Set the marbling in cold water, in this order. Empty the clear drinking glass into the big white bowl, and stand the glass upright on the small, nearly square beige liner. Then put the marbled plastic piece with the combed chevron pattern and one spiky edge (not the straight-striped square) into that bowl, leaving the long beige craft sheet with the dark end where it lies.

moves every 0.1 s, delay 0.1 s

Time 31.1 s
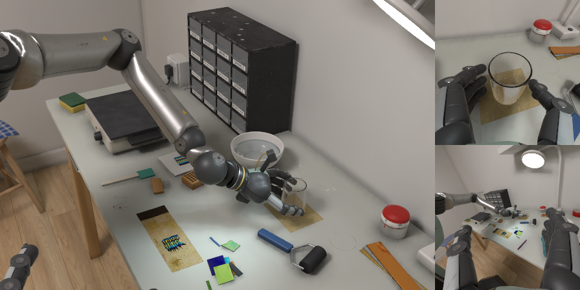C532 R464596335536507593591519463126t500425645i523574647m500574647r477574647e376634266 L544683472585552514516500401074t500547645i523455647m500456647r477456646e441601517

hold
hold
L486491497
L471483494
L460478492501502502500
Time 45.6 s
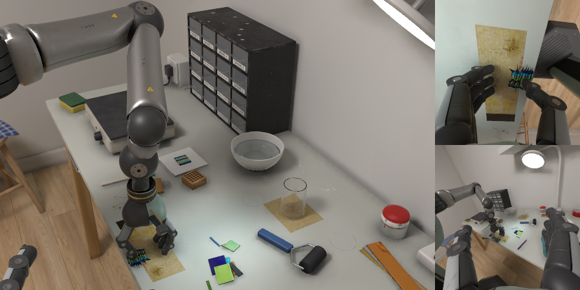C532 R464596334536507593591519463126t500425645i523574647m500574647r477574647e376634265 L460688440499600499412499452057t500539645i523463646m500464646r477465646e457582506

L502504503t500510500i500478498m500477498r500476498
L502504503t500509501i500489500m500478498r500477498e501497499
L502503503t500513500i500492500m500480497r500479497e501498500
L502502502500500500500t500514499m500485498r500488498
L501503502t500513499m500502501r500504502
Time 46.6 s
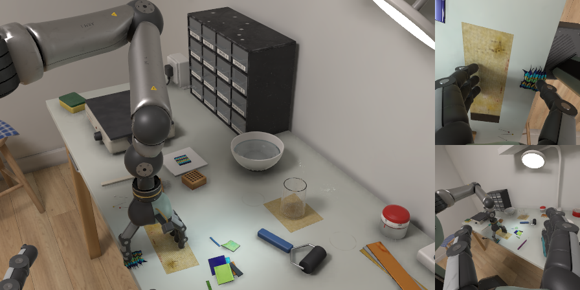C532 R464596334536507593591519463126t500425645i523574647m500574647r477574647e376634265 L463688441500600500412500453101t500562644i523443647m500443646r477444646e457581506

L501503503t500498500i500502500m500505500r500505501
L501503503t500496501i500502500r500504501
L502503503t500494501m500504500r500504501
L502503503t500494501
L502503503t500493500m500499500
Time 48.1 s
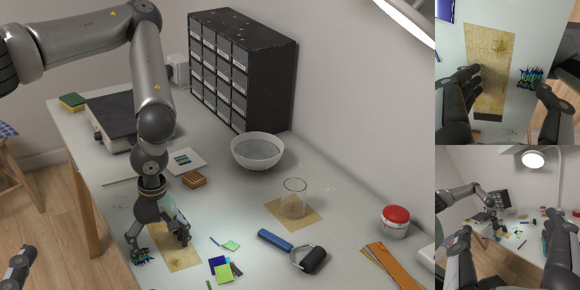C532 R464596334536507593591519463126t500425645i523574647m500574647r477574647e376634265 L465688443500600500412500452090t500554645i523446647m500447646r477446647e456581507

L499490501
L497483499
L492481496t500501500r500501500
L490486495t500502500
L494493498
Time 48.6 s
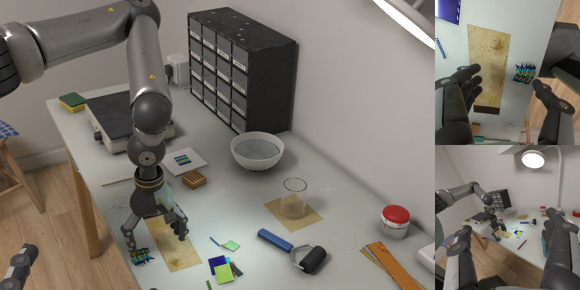C532 R464596335536507593591519463126t500425645i523574647m500574647r477574647e376634265 L463681442500600500412500452090t500554645i523446647m500447646r477445647e455579508

hold
hold
hold
hold
Lm500499500
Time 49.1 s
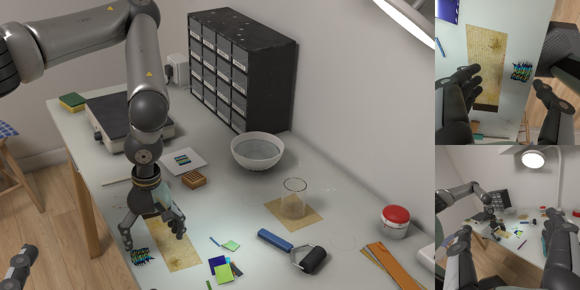C532 R464596335536507593591519463126t500425645i523574647m500574647r477574647e376634265 L463681442499600500412499452091t500555645i523446647m500447646r477446647e455579508

Lt500504501i500492500m500496501r500492500
Lt500510501i500481498m500490501r500481498
Lt500514501i500461488m500484501r500461488
Lt500513500i500462485m500484499r500462485
Lt500512499i500475488r500475488
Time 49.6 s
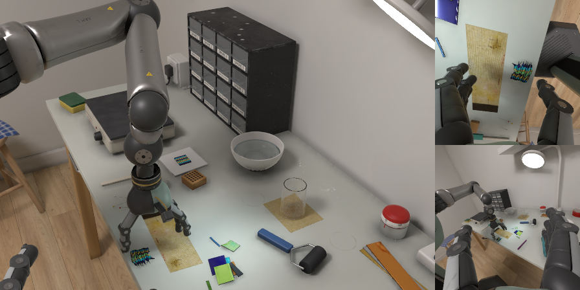C532 R464596335536507593591519463126t500425645i523574647m500574647r477574647e376634265 L463681441499600500412499452120t500568646i523411639m500430647r477411639e455579508

Li500489493r500489493
Li500494495r500494495
hold
L498500499t500499499m500502500
L492500495503500498500t500495500m500506500r500499499
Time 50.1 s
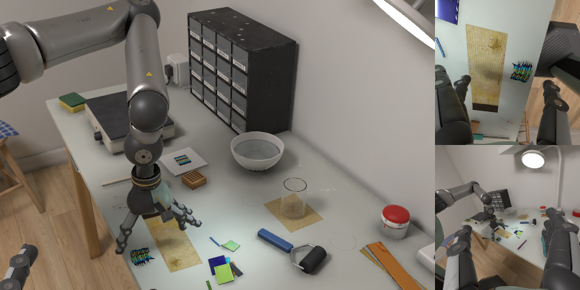C532 R464596335536507593591519463126t500425645i523574647m500574647r477574647e376634265 L462681441499600500412499452126t500575645i523398630m500427646r477398629e455579508

L485500491506500496500t500492500m500509500
L481501488507500495500t500490500m500510500
L480501488507499495500t500489500m500510500
L481501489507499495500t500491500m500511500e530497452
L482501489507500495500t500493499m500511500e530492442
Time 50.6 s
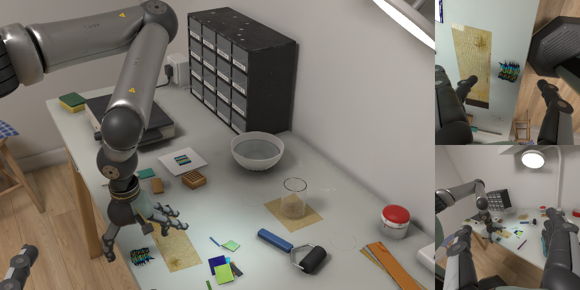C532 R464596335536507593591519463126t500425645i523574647m500574647r477574647e376634265 L454682436508599511413513452102t500561646i523397629m500442647r477397629e469578489

L483502490507500496500t500494499m500512500e526493437
L486503492507499496500t500494499m500512500e520496440
L489504494507499495500t500493500m500512500e515500441
L493504496507499494500t500492500m500511500e511500445
L496504499507499494500t500491500m500505500e506502449
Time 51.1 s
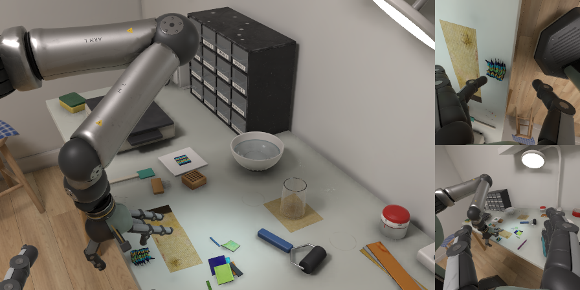C532 R464596334536507593591519463126t500425645i523574647m500574647r477574647e376634265 L448684432517596524415527454076t500553645i523397629m500459647r477397629e479576457

L499505500506499494500t500491500m500505500e503501456
L500506501506499495500t500491500m500504500e500502460
L502506502506499495500t500491500e498503464
L503506503506499494500t500495500m500501500e497504465
L504506503506499494500t500493499i500501501m500514497r500502502e495506466
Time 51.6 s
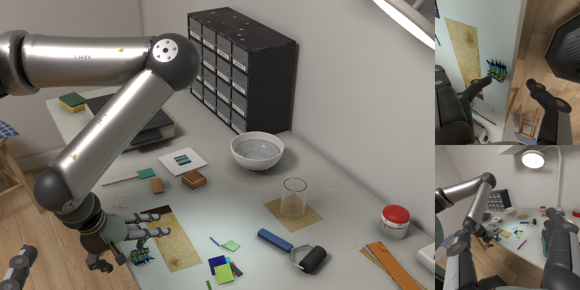C532 R464596334536507593591519463126t500425645i523574647m500574647r477574647e376633265 L449687433527590535420541456059t500541645i523397629m500464647r477397629e479578435

L504506503506499494500t500499500i500500499m500501500r500500499e494505467
L504506503505499494500t500497500m500498500e494504471
Lt500498500
L500501501501500499500i500496496r500496497
Li500496496r500496496
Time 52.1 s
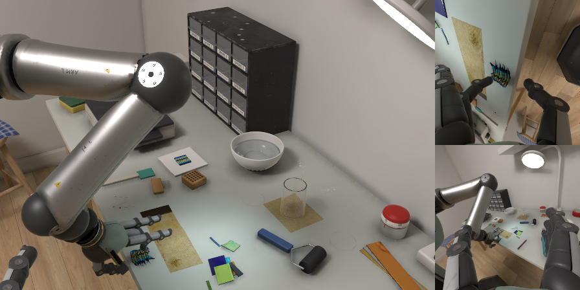C532 R464596334536507593591519463126t500425645i523574647m500574647r477574647e376633265 L451689434533585542424550459055t500538645i523401632m500465646r477400632e477580423

Lt500497500i500496497m500501500r500497497
Lt500497500m500505500r500500499
Lt500489498i500500499m500517497r500504504
Lt500499500i500499499m500501500r500499500
L499502501
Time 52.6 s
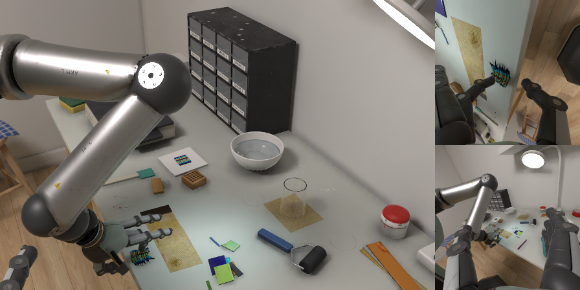C532 R464596334536507593591519463126t500425645i523574647m500574647r477574647e376634265 L451689434533585542424550459039t500532644i523399631m500475645r477399630e477580423

L499507501t500503501e498503494
L500511501m500496501e497501490
L500510500e497502491
L500506501e498502494
Lr500498498
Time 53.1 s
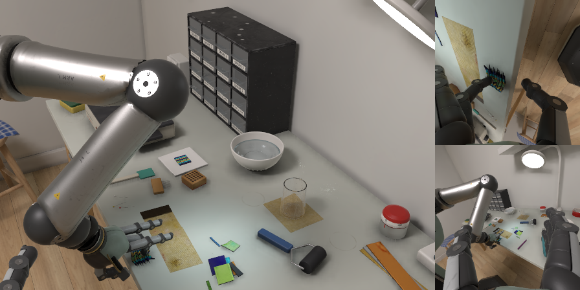C532 R464596334536507593591519463126t500425645i523574647m500574647r477574647e376634265 L451693433533584542424551459052t500535645i523398629m500465646r477399631e475581418

hold
L500502501
Lm500503500
L498502500500500500500
L495503498500500498500m500504501e494503484
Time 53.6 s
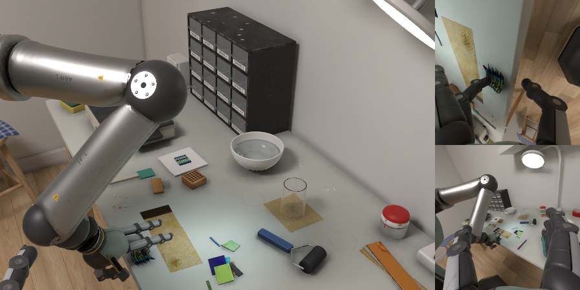C532 R464596334536507593591519463126t500425645i523574647m500574647r477574647e376633266 L450693433534584542424551459053t500535645i523398629m500464646r477399631e475581417

L491504496501500497500e490506474
L489503495502500497500m500507500e487506470
L487503495502500496500m500510499e485510470
L487503495502500496500m500511499e485513474
L488503495502500497500m500512499
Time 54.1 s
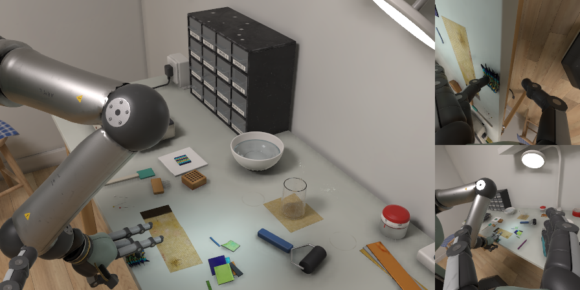C532 R464596334536507593591519463126t500425645i523574647m500574647r477574647e376633265 L446694431540579545429558461056t500535645i523398629m500462647r477399631e467586402

L489503496502500497500m500513499
L491502497501500498500
L495501499500500499500m500514498
Lm500514498
Lm500514498
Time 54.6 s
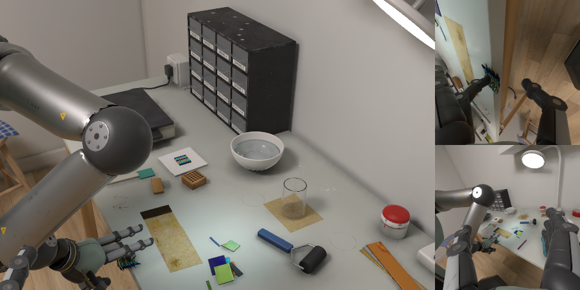C532 R464596334536507593591519463126t500425645i523574647m500574647r477574647e376633265 L443694429544576547431562463053t500535645i523398629m500464647r477399631e463589396

Lm500514498
Lt500497500m500504499r500498498
L499501501t500495500m500501500
Lt500495500
Lt500495500m500501500r500498498
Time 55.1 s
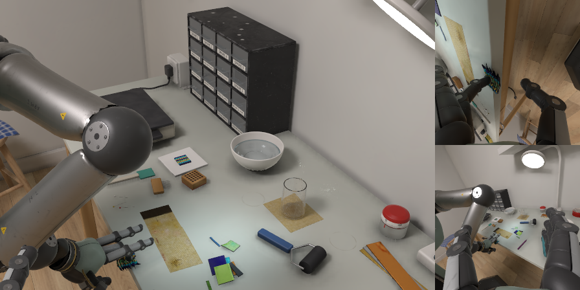C532 R464596334536507593591519463126t500425645i523574647m500574647r477574647e376633266 L443694429544577547431562463051t500531645i523398629m500463647r477399631e463589396

Lt500495500m500501500
Lt500495500m500501500
L500500502t500495500m500501500
Lt500495500m500501500
Lt500495500
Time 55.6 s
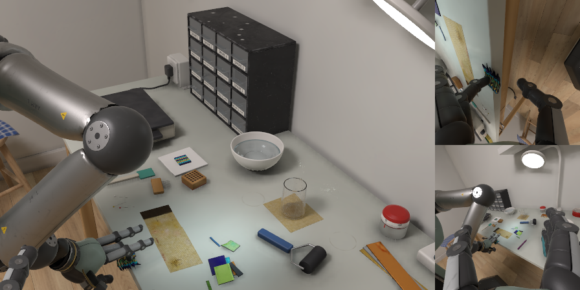C532 R464596334536507593591519463126t500425645i523574647m500574647r477574647e376633265 L443694429544577547431562463045t500525645i523398629m500463647r477400632e463589396

L500500501t500495500
Lt500495500
Lt500495500
Lt500495500
Lt500495500
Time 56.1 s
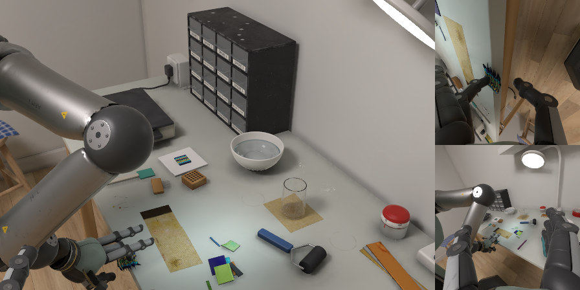C532 R464596334536507593591519463126t500425645i523574647m500574647r477574647e376633266 L443694429543577547431562463038t500518645i523398629m500463647r477400632e463589396

L500500502t500495500
Lt500495500
L500500501t500495500
Lt500495500
Lt500495500
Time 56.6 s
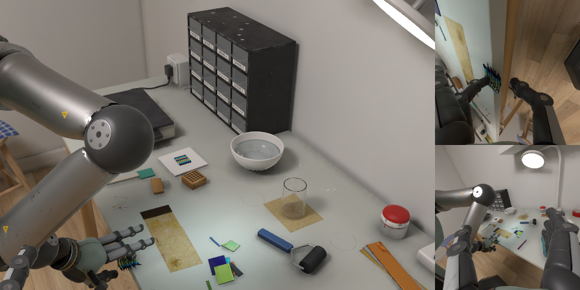C532 R464596334536507593591519463126t500425645i523574647m500574647r477574647e376633265 L443694429543577547431562463031t500512645i523398629m500463647r477400632e463589396

Lt500495500
Lt500495500
Lt500495500
L500500502t500495500
Lt500499499m500502500
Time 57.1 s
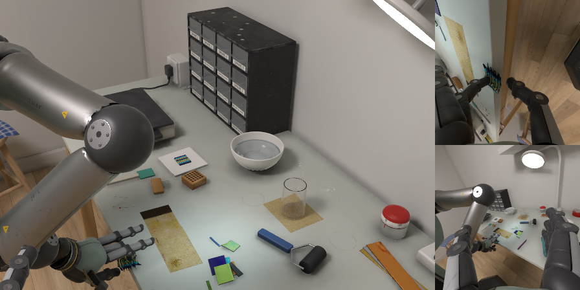C532 R464596334536507593591519463126t500425645i523574647m500574647r477574647e376633265 L443694430543577547431562463025t500505645i523398629m500463647r477400632e464589397

L500499501t500495498i500502502m500510499r500499499
L501498502t500497500i500500499m500503500r500497498
L501498502m500505500
L501499502m500505500
L502498502
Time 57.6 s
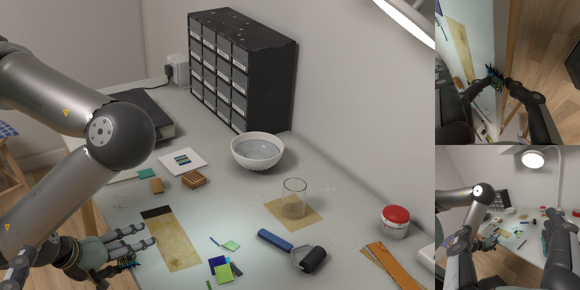C532 R464596334536507593591519463126t500425645i523574647m500574647r477574647e376633265 L444694430543577547431562463017t500502645i523401632m500467646r477398630e464588397

L502498502m500505500
L501498502m500505500
L501498502m500505500e500492498
L502498502m500505500e497488494
L502497502m500505500e496489494
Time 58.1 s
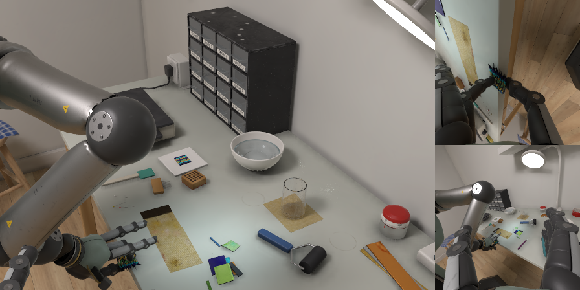C532 R464596334536507593591519463126t500425645i523574647m500574647r477574647e376634265 L445693431543577547431562463011t500501645i523402633m500473646r477398629e464585396

L501497502m500505500e498492497
L501497503m500505500
L502497502m500505500
L502497502m500505500
L501496502m500505500
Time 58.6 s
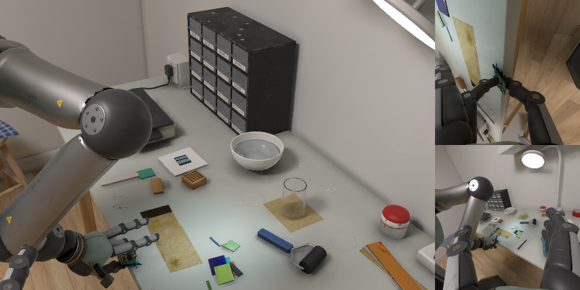C532 R464596334536507593591519463126t500425645i523574647m500574647r477574647e376634265 L446691431543577547431562463004t500501645i523402633m500480647r477398629e463582396

L500496501m500505500
L500496501m500505500
L499497501m500505500
L499497501m500506500
L499496501m500507500
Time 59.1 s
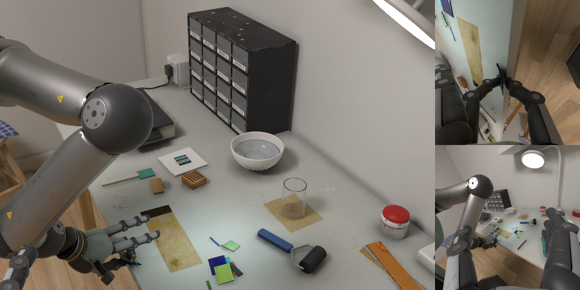C532 R464596334536507593591519463126t500425645i523574647m500574647r477574647e376634265 L447689431543577547431562463000t500502645i523402633m500484648r477398629e464580396

L500495501m500507499
L500495501m500508498
L500495502m500509498
L501494502t500495497i500496497m500509496r500501501
L501494502t500490495i500499499m500516493r500505504
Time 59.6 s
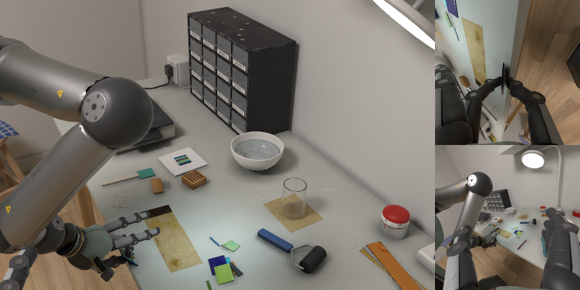C532 R464596334536507593591519463126t500425645i523574647m500574647r477574647e376634265 L447687432543577547431562463000t500504646i523401633m500487648r477398629e464578397

Lt500486492i500502502m500523489r500506505
Lt500486493i500507505m500523489r500506505
Lr500506505
Lt500486493i500506505r500506505
Li500507504r500507505
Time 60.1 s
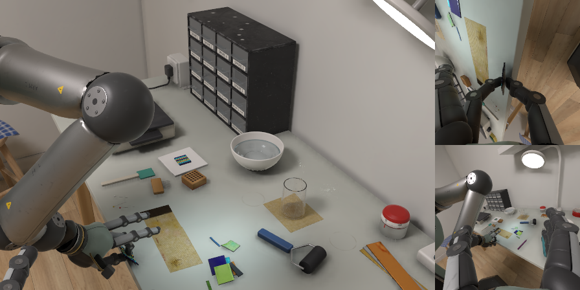C532 R464596334536507593591519463126t500425645i523574647m500574647r477574647e376634265 L447686432543577547431562463000t500503645i523407637m500487647r477406636e464577398

Li500507504r500507504
L500501502i500507504r500506504
Li500507504r500506504
Li500507504r500506504
Li500506503r500503502
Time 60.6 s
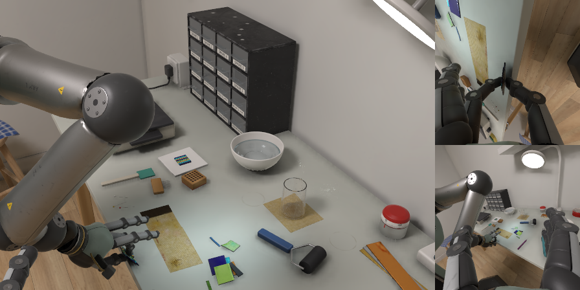C532 R464596334536507593591519463126t500425645i523574647m500574647r477574647e376634265 L447686432543577547431562463000t500503645i523417643m500487647r477415643e464577398

hold
L500498502i500503501r500499499
L504492504r500498499
L508488505r500499499
L506491504
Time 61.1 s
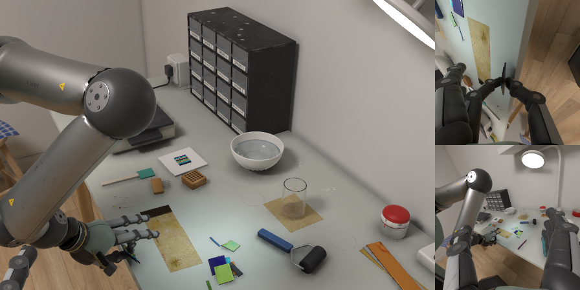C532 R464596334536507593591519463126t500425645i523574647m500574647r477574647e376634265 L449683433543577547431562463000t500503645i523422645m500487647r477415642e466574400

Lr500499499
Lr500502501
Lr500503501
L502499502t500487493m500522490
L515497507t500488494m500520491r500503501
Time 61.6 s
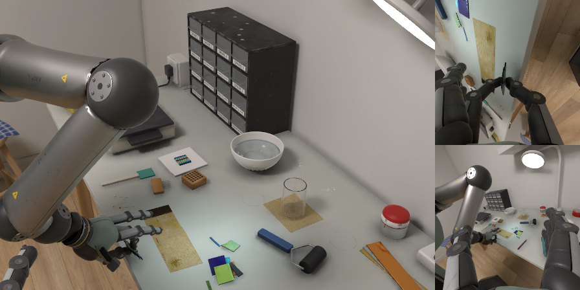C532 R464596334536507593591519463126t500425645i523574647m500574647r477574647e376634265 L450682433543577547431562463000t500503645i523422645m500487647r477418643e466572401

L530494513m500519491r500504502
L542492517t500489495m500519492e520477549
L548491520499500500500m500518492e522481566
L548490523498498498500e520488576
L546489527496496496500t500490495e513491580
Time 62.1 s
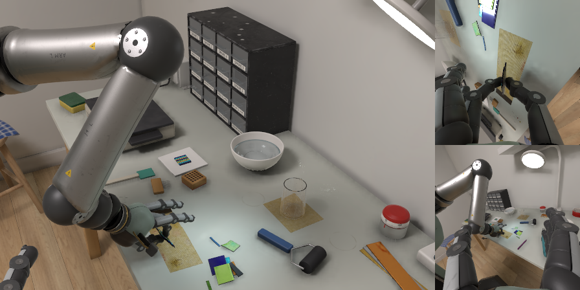C532 R464596334536507593591519463126t500425645i523574647m500574647r477574647e376634265 L472679442543577547432562461000t500503645i523422645m500487648r477422645e476563429

L540487532493493493500m500517493e504493579
L534486535491491490500e497496578
L525487534490490489500e492500573
L517489532490489488500e488503564
L512490530490489488500e484505557
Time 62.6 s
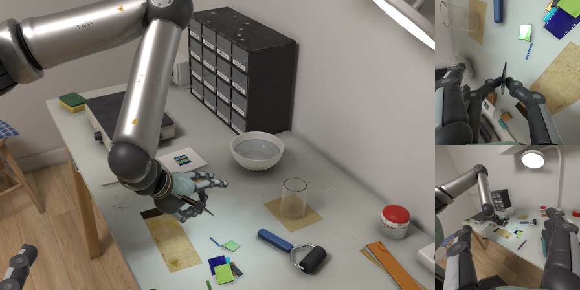C532 R464596335536507593591519463126t500425645i523574647m500574647r477574647e376634265 L490672459548577542451564441000t500503645i523422645m500487648r477422645e474561470

L510490529490489488500e480506556
L509489529490489488500e476507555
L509490529490489488500e472509553
L508491528490488488500e468512552
L508491527490489488500
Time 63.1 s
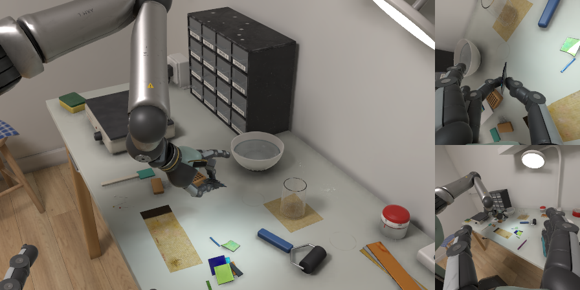C532 R464596335536507593591519463126t500425645i523574647m500574647r477574647e376634265 L496667474556573539479558421000t500503645i523422645m500487648r477422645e460566500

L509490527490489489500e456521550
L509490528489489489500e447531552
L508490529489489488500e441535547
L508490529490489488500e440536536
L509491528490488488500e442536528
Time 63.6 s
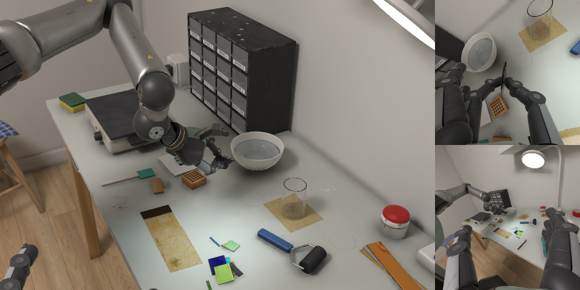C532 R464596335536507593591519463126t500425645i523574647m500574647r477574647e376634265 L501662489563569537507542410000t500503645i523422645m500487648r477422645e431582526

L509491530490488488500e445527521
L513493531490489488500e450518515
L516494539490489488500e452508510
L522497542490490488500e466501507
L527502543491491489500e483497503
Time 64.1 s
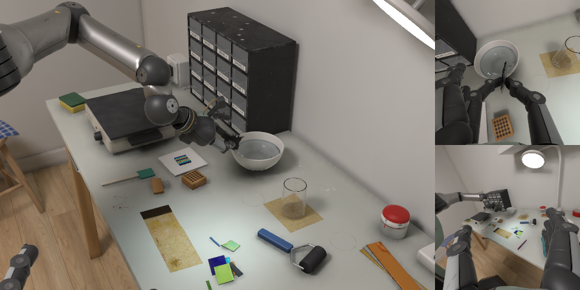C532 R464596335536507593591519463126t500425645i523574647m500574647r477574647e376634265 L510660508568563538534520408000t500503645i523422645m500487648r477422645e407590533

L530508542493492491500e500496500
L530512538495494493500e512494499
L522519526496497495500e517494497
L513524514498499497500e519495497
L505525504499500498500
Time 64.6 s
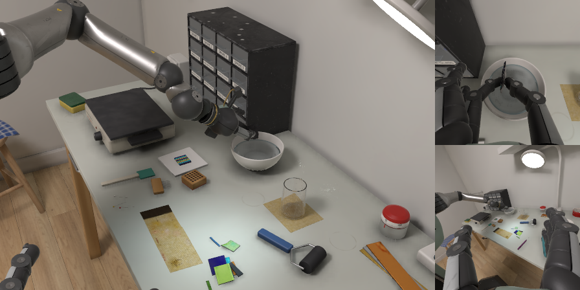C532 R465596335536507593591519463126t500425645i523574647m500574647r477574647e376633265 L523668525570559540545508411000t500503645i523422645m500487648r477422645e411587532

L501522499
L499512498
hold
hold
hold
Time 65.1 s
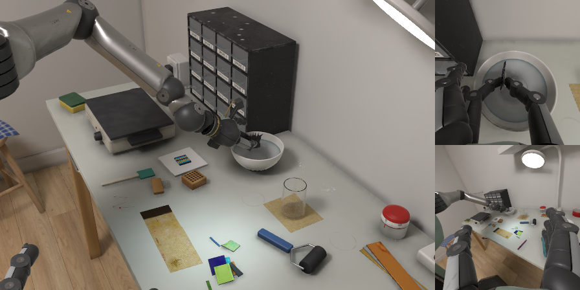C532 R464596335536507593591519463126t500425645i523574647m500574647r477574647e376633265 L524675525570559540544507411000t500503645i523422645m500487648r477422645e415587531

hold
L499499498
L499498497
hold
hold
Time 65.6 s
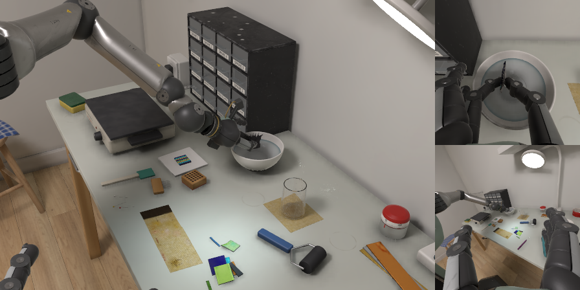C532 R464596335536507593591519463126t500425645i523574647m500574647r477574647e376633265 L524674525570559540544507411000t500503645i523422645m500487648r477422645e415587531

hold
Lt500492496i500498499m500515494r500498499
Lt500501498i500489495m500508496r500489494
Lt500511499i500481489m500499498r500481489
Lt500515500i500478485m500496499r500484490
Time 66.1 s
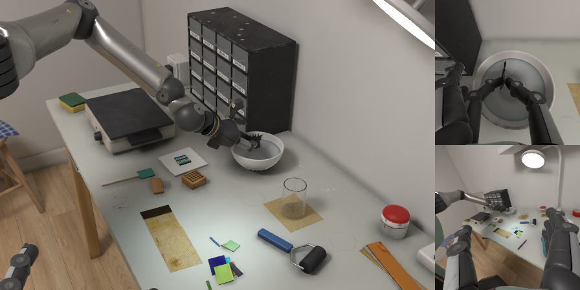C532 R464596335536507593591519463126t500425645i523574647m500574647r477574647e376633265 L524674525570559540544507411000t500506645i523413641m500488647r477413641e415587531

Lt500515500m500494500r500487491
Lt500510500r500492493
Lt500504500m500498500r500493494
hold
L498494498t500503500m500497500r500498498
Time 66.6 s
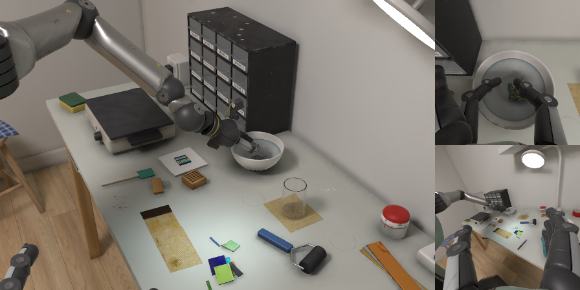C532 R464596335536507593591519463126t500425645i523574647m500574647r477574647e376633265 L524674525570559540544507411018t500519645i523398629m500483646r477398630e415587531

L495483497t500506500m500494500
L488473494t500510500m500490500
L480467489t500511500m500489500
L474465485t500511500m500489500
L470467482t500508500
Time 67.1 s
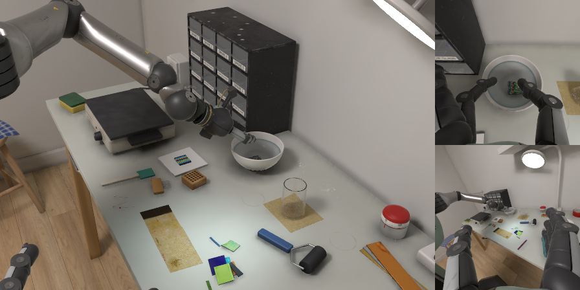C532 R464596335536507593591519463126t500425645i523574647m500574647r477574647e376633265 L516661520571559540544507411041t500530645i523398629m500471647r477398629e403587534

L470472482e474505502
L474478485
L483485490
L492493496
hold
